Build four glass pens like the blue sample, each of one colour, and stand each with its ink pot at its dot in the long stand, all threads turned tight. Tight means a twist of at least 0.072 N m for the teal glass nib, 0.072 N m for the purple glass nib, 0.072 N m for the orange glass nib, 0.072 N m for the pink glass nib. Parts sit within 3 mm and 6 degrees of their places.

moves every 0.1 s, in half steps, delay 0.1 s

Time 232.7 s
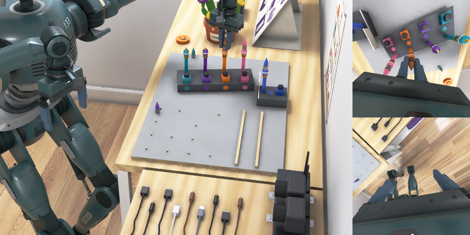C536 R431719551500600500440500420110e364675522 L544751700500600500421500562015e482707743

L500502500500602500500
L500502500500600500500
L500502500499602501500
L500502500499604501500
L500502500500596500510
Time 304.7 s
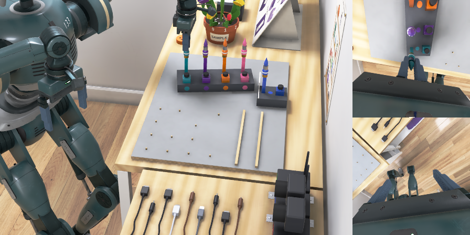C536 R431719552500600500440500420110e364675522 L510751699500600500461500408015e458675749

L500500500499606501500
L500500500499608501500
L500500500499608501500
L499500499499606501500e500520508
L499500499499606501500
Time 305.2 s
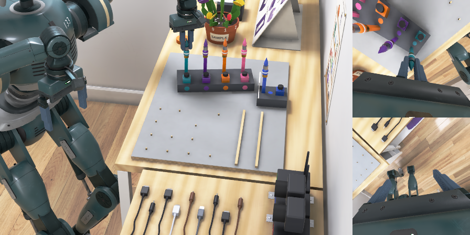C536 R431719552500600500440500420110e364675522 L510751699500600500404500473015e458678751

L500500500499608501500
L500500500499606501500
L500500500499608501500
L500500500500606500500
L500500500500608500500
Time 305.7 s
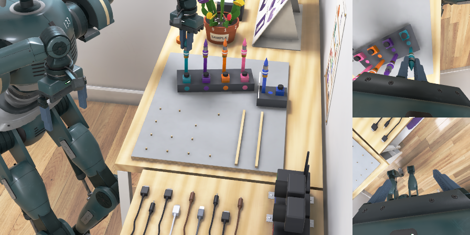C536 R431719552500600500440500420110e364675522 L510751699500600500425500566015e459683752

L500500500499608501500
L500500500499608501500
L500500500499608501500
L500500500500608500500
L500500500500584500510e502514504
